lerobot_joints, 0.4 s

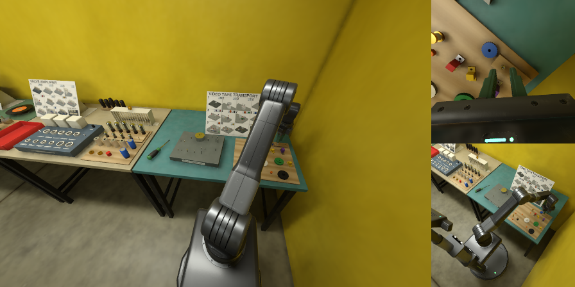R joints 21 61 51 0 67 -65, 660 -302 902, 0 0 -100, 69 -72 0, 22. Torso joints 483. Base. Head 8 43. Camera -86 10 1529, 72 10 -69, 14 -99 0
{"j1.pos": 21.2, "j2.pos": 61.4, "j3.pos": 51.5, "j4.pos": 0.1, "j5.pos": 66.7, "j6.pos": -65.1, "grip.pos": 20, "t1.pos": 483.1, "forward.pos": 0.0, "left.pos": 0.0, "turn_left.pos": 0.0, "pan.pos": 8.1, "tilt.pos": 43.5}

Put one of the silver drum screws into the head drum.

{"j1.pos": 21.1, "j2.pos": 61.7, "j3.pos": 51.7, "j4.pos": 0.1, "j5.pos": 66.2, "j6.pos": -64.9, "grip.pos": 20, "t1.pos": 483.0, "forward.pos": 0.1, "left.pos": -0.1, "turn_left.pos": 0.0, "pan.pos": 8.0, "tilt.pos": 43.5}
